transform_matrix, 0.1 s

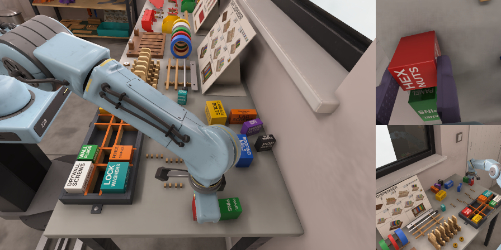R 691 -311 47, 0 0 -100, -6 100 0, 40. Base. Camera 630 -509 510, 5 69 -73, 100 -2 6
matrix: -0.998 -0.065 0.002 0.691 -0.065 0.998 0.005 -0.311 -0.002 0.004 -1.000 0.047; gripper: 0.040
base: 0.000 0.000 0.000

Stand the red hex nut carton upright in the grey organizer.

matrix: -0.998 -0.065 0.002 0.690 -0.065 0.998 0.004 -0.310 -0.002 0.004 -1.000 0.056; gripper: 0.026
